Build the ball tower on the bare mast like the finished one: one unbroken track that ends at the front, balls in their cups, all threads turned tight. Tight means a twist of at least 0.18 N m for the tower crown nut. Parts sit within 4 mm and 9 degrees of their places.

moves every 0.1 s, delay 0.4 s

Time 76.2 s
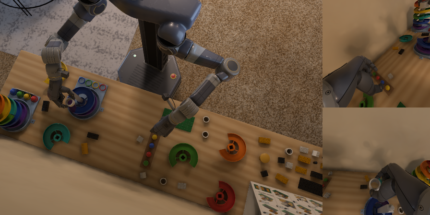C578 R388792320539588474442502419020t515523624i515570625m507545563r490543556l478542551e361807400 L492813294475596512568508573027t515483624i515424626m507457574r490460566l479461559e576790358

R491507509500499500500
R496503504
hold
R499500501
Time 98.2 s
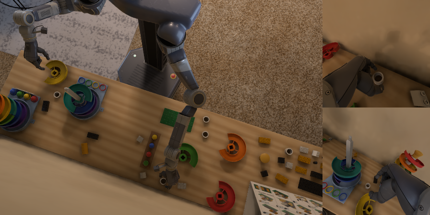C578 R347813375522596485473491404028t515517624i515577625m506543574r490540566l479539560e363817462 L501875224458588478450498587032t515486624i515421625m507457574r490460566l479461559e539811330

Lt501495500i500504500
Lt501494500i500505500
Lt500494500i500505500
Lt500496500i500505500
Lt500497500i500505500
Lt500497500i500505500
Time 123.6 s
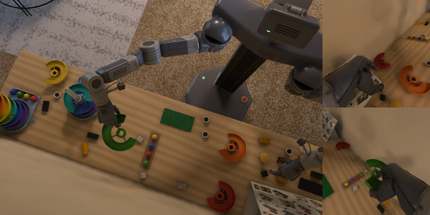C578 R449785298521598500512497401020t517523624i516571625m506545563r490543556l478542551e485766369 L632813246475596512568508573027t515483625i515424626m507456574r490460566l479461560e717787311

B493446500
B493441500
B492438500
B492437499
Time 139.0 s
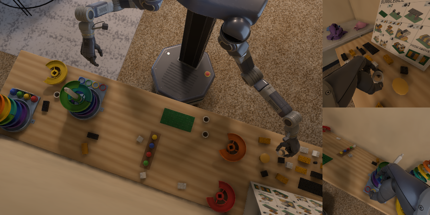C578 R416813380522596485473491404028t515517624i515577625m506544574r490540566l478539559e433818466 L660858265469589466425498566019t515478624i515431626m507456566r490459558l479459553e618830366

L450483510500516501500e495505505
L451483510500516500500e497503504
L451484510500516501500
L450484510500516501500
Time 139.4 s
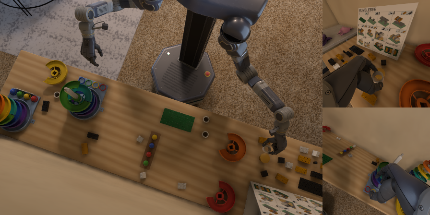C578 R416813380522596485473491404028t515517624i515577625m506544574r490540566l478539559e433818466 L638851269461588474441498581020t515478624i515431626m507455563r490458556l478459551e613834370

L451484510500515500500
L451484510500515501500
L451483510501515501500
L451483509501515500500e502496491
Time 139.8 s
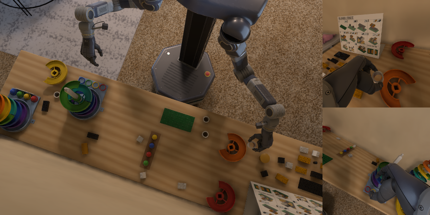C578 R416813380522596485473491404028t515517624i515577625m506544574r490540566l478539559e433818466 L616844274456588484462498592020t515478624i515431626m507455563r490458556l478459551e610837372

L451483509500515500500e503495490
L451484510500515501500e501495487
L451484510500515501500
L451483509500515501500
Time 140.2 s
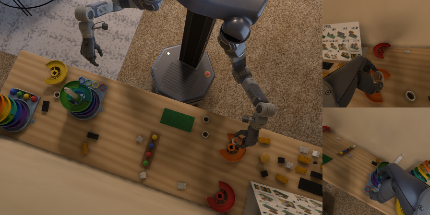C578 R416813380522596485473491404028t515517624i515577625m506544574r490540566l478539559e433818466 L593837279454588495484498599020t515478624i515431626m507455563r490458556l478459551e608837370

L451483509500515500500
L451483510500515500500
L451484510500515501500e496488476
L450484510500514501500t502488497m500500499r500499500e495486474
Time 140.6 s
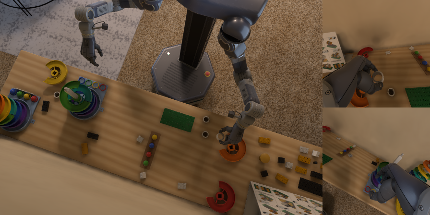C578 R416813380523596485473491404028t515517624i515577625m506544574r490540566l478539559e433818466 L571829283454588505507497600020t515478624i515431626m507455563r490458556l478459551e608835364

L450483509500514501500
L451483509500515501500
L451484510500515500500
L451484510500514500500
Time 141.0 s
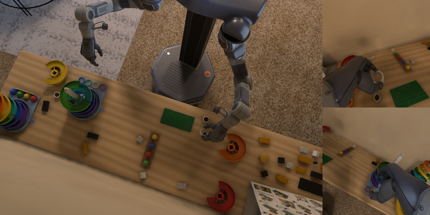C578 R416813380523596485473491404028t515517624i515577625m506544574r490540566l478539559e433818466 L549822288456588516530497595020t515478624i515431626m507455563r490458556l478459551e607830354

L450483510499514501500
L450483510499515501500e476478474
L451483510500515501500e474476475
L451483510500514501500e469476478
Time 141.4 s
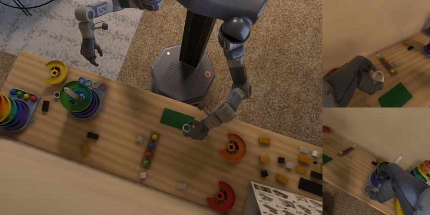C578 R416813380523596485473491404028t515517624i515577625m506544574r490540566l478539559e433818466 L529816291460588525548497587020t516478624i515431626m507455562r490457556l478459551e601823341

L450483510500514501500
L451483510500514500500
L451484510500515500500
L451484510499515501500
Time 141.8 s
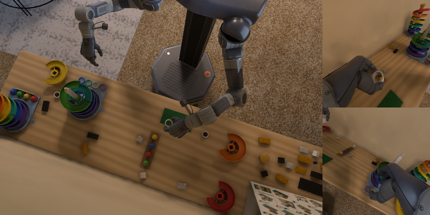C578 R416813380522596485473491404028t515517624i515577625m506544574r490540566l478539559e433818466 L507809296467588533567497574020t516478624i515431626m507455562r490457556l478459551e590813329

L451483510499514501500
L452483510500514501500
L453484510500513501500
L459487508500511501500
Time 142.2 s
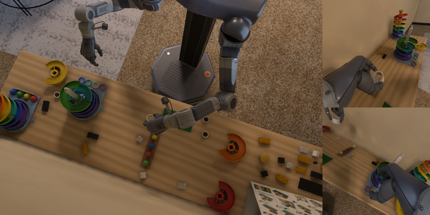C578 R416813380522596485473491404028t515517624i515577625m506544574r490540566l478539559e433818466 L482801301477588541584496554020t516478624i515431626m507455562r490457556l478459551e572801322

L469489505500509500500
L482493502500506500500
L495497501
hold
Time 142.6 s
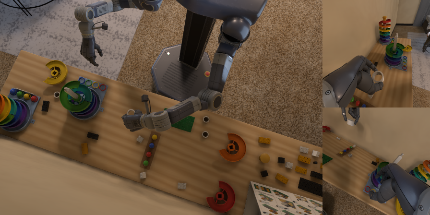C578 R416813380523596485473491404028t515517624i515577625m506544574r490540566l478539559e433818467 L460794306486588545594497535020t516478624i515431626m507455562r490457556l478459551e551787322

L503500500499499501500
L502500500
hold
hold
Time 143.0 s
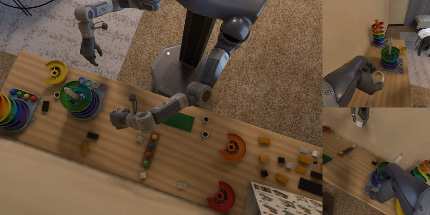C578 R416813380523596485473491404028t515517624i515577625m506544574r490540566l478539559e433818467 L450791307491588547597497525020t516478624i515431626m507455562r490457556l478459551e540778326

hold
L503499501
hold
L503500500
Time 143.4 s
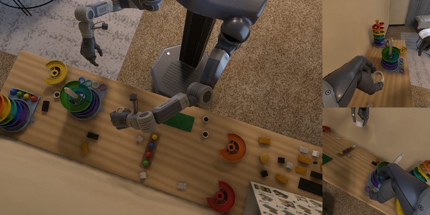C578 R416813380523596485473491404028t515517624i515577625m506544574r490540566l478539559e433818466 L450791307490588546597498526020t516478624i515431626m507455562r490457556l478459551e541779325

hold
Lt500488498
hold
B501495500
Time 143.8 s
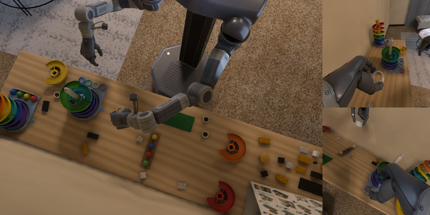C578 R416813380523596485473491404028t515517624i515577625m506544574r490540566l478539559e433818467 L450791307490588546597498526020t516478624i515431626m507455562r490457556l478459551e541779325

B503484500
B505472500
R496502502500500499500 B507462500
R496502503 B508454499
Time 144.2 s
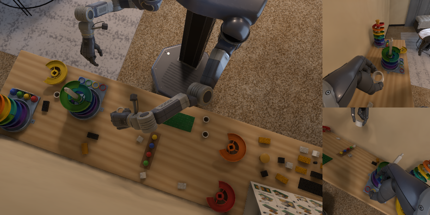C578 R416813380523596485473491404028t515517624i515577625m506544574r490540566l478539559e433818467 L451791307490588546597498526020t516478624i515431626m507455562r490457556l478459551e541779325

B510448499
B510445500
B510444500
B510445500
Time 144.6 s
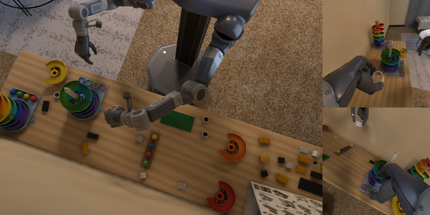C578 R406813383522596485473492404028t515517624i515577625m506544574r490540566l478539559e422818470 L441791310489588546597498526020t516478624i515431626m507455562r490457556l478459551e531779329

B510448500
B509453500
L503499500 B507461499
B505470499
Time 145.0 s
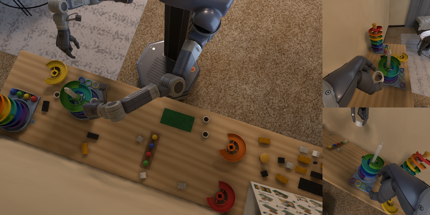C578 R382814392523596485473492404028t515517624i515577625m506544574r490540566l478539559e399818478 L416791319490588546597498526020t516478624i515431626m507455562r490457556l478459551e507779337

B503481500
B502492500
hold
hold
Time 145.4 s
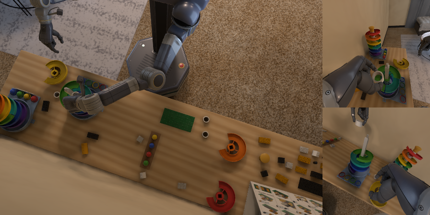C578 R361814399523596485473492404028t515517624i515577625m506544574r490540566l478539559e379818485 L395791326490588546597497525020t516478624i515431626m507455562r490457556l478459551e487779344

hold
hold
hold
hold
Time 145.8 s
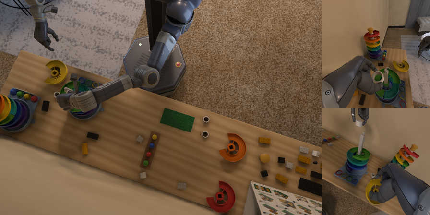C578 R357813401523596485473492404028t515517624i515577625m506544574r490540566l478539559e374818487 L391791327490588546597498525020t516478624i515431626m507455562r490457556l478459551e482779345

hold
hold
hold
hold
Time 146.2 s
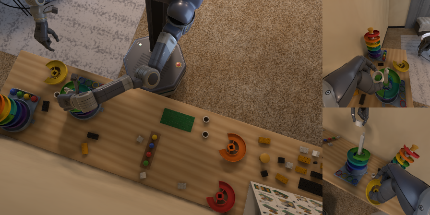C578 R357814401523596485473492404028t515517624i515577625m506544574r490540566l478539559e374818487 L391791327490588546597498525020t516478624i515431626m507455562r490457556l478459551e482779345

hold
hold
hold
L490501511
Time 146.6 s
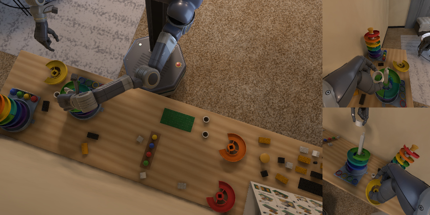C578 R357813401523596485473492404028t515517624i515577625m506544574r490540566l478539559e374818487 L391791327490588546597498525020t516478624i515431626m507455562r490457556l478459551e482779345

L479503520
L480503520499500499500
L486502515
L492501510
R502499500 L496501506
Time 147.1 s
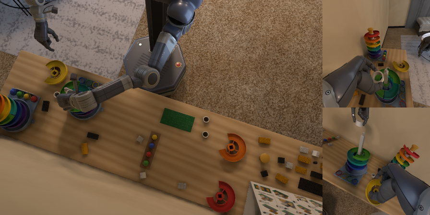C578 R357813401523596485473492404028t515517624i515577625m506544574r490540566l478539559e374818487 L389791329490588546597498525020t516478624i515431626m507455562r490457556l478459551e480779346

L499504503
L500509502
L501513501
L502515500
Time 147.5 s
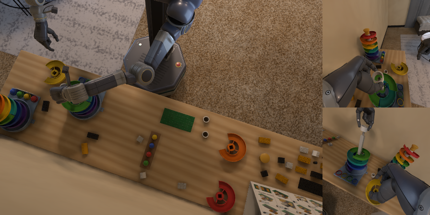C578 R357814401523596485473492404028t515517624i515577625m506544574r490540566l478539559e374818487 L381793336491589545597497525020t516478624i515431626m507455562r490457556l478459551e476779349

L502516500
L502518500
L502527501
L502538501
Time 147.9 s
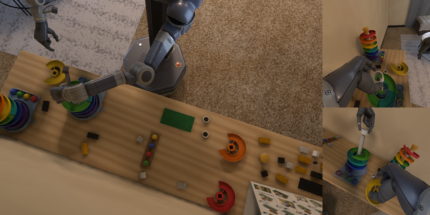C578 R357814401523596485473492404028t515517624i515577625m506544574r490540566l478539559e374818487 L381797337491589545597497526020t516478624i515431626m507455562r490457556l478459551e475781350

L502543501e506522503
L502544501e506520503
L501541501
L501536501
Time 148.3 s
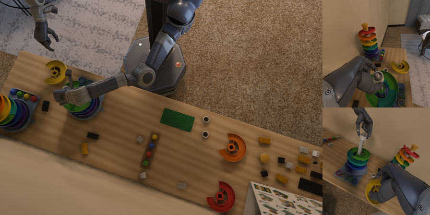C578 R357814401523596485473492404028t515517624i515577625m506544574r490540566l478539559e374818487 L381804336491589545597497525020t516478624i515431626m507455562r490457556l478459551e477787350

L502528501
L502520501
L501510501
hold
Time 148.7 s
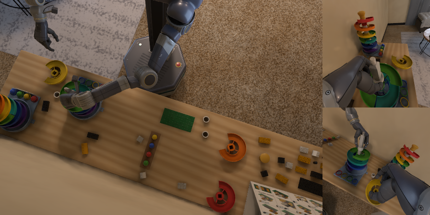C578 R357814401523596485473492404028t515517624i515577625m506544574r490540566l478539559e374818487 L381825336491589545597497526020t516478624i515431626m507455562r490457556l478459551e479797352

hold
Lt501491499i501509498
Lt500497500i500503500
Lt500501500i500499500
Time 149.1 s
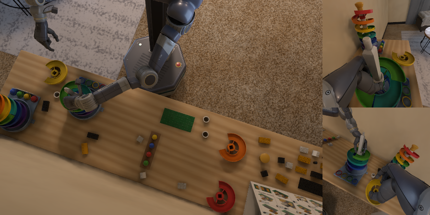C578 R357814401523596485473492404028t515517624i515577625m506544574r490540566l478539559e374818487 L381835336491589545597497526020t516478624i515432626m507455562r490457556l478459551e480801353

Lt500502500i500498500
Lt500503500i500497500
Lt500504500i500496500
Li500495500m500501505r500501502l500501501
Lt500501500m500502507r500502506l500502505
L502499500t500499500m499501508r500501505l500501504
Lm499500506r500501503l500501503
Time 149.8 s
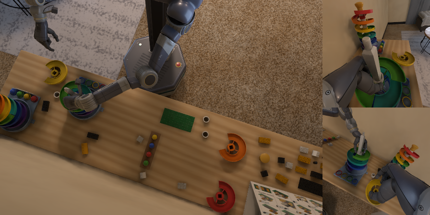C578 R357814401523596485473492404028t515517624i515577625m506544574r490540566l478539559e374818487 L381835337491589545597497525024t515481625i515429626m507455562r490457556l478459551e480801353

Lm500500505r500500502l501500502
Lm500500503r500500502
Lm500500502r500500502l501500502
Lr500500502l500500502
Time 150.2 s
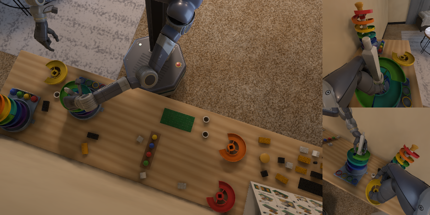C578 R357814401523596485473492404028t515517624i515577625m506544574r490540566l478539559e374818487 L381835337491589545597497525028t515483625i515424626m507457569r490459561l478460555e480801353

Lr500500502
R501501500500501500500t500498500i500502500 L502498500r500500502l500500502
R498511499500504500500 L503490497
R496522498501509501500t500498500 L504480493r500501501
R493532497502513501500 L507472485
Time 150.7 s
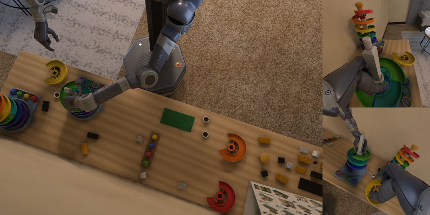C578 R357814401523596485473492404028t515517624i515577625m506544574r490540566l478539559e374818487 L381835336491589545597497526027t515483625i515424626m506457574r490459564l478461558e480801353

R491538496501515501500 L511468479
R491540496501515501500e526522498 L511472479
R491540496502516501500e525519497 L509480484
R490541496502516501500e526519494 L505489492
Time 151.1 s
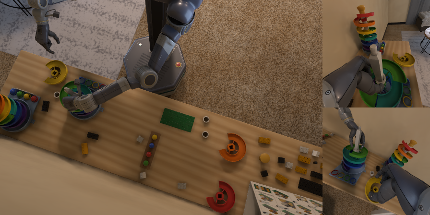C578 R355821400521596484464493407030t515516624i515578625m506544574r490540566l478539559e377821487 L382829334491589545597497526027t515483625i515424626m506457574r490460566l478461560e479799352

R490541496502516501500e526518491 L502496498
R490540497502516501500e525516490
R491537496502515501500e523514489
R494530497502512501500e517510491
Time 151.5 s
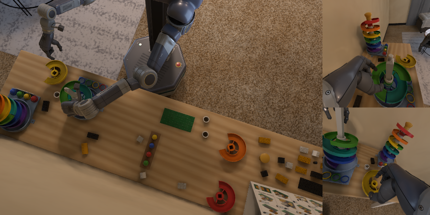C578 R350839398517597482443495418031t515515624i515579625m506544574r490540566l478539559e388831486 L385819325490589545597497526027t515483625i515424626m506457574r490460566l478461560e479790350

R496521498501508501500
R498511499500505501500
R500504500500502500500
L502499501
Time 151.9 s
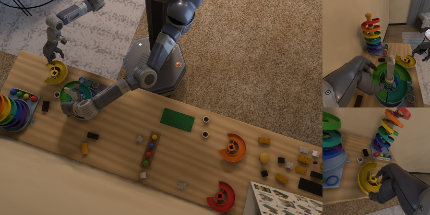C578 R345857396512598481425497433031t515515624i515579625m506544574r490540566l478539559e400838482 L385818325491589545597497526027t515483625i515424626m506457574r490460566l478461560e478789349

hold
R501499500
hold
hold
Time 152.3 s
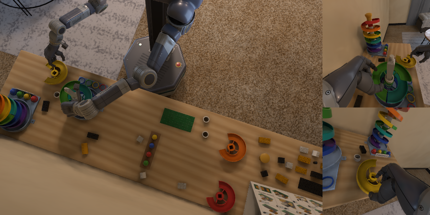C578 R344861395511598481421497438031t515515624i515579625m506544574r490540566l478539559e404840480 L385818325491589545597497526027t515483625i515424626m506457574r490460566l478461560e478789349

hold
hold
hold
R502499500
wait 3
R502513500
R502526500500499500500
R501527499
R501523500
R501517500
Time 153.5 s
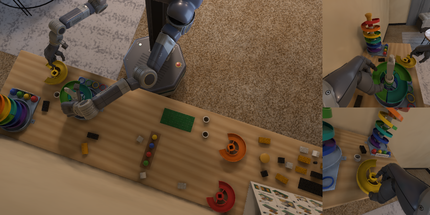C578 R344861395510598481421497438031t515515624i515579625m506544574r490540566l478539559e403840480 L385818325491589545597497526027t515483625i515424626m506457574r490460566l478461560e478789349

R501512501
R501506501
hold
hold
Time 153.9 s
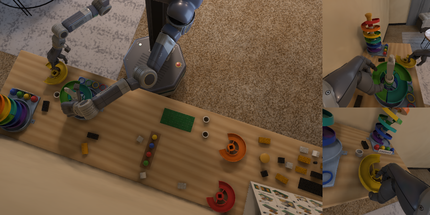C578 R344873395511598482422497437031t515515624i515579625m506544574r490540566l478539559e409842478 L385818325491589545597497526027t515483625i515424626m506457574r490460566l478461560e478789349

Rt500504500i500496500
Rt500505500i500495500
Rt500505500i500495500
Rt500504500i500495500
Rt500504500i500495500
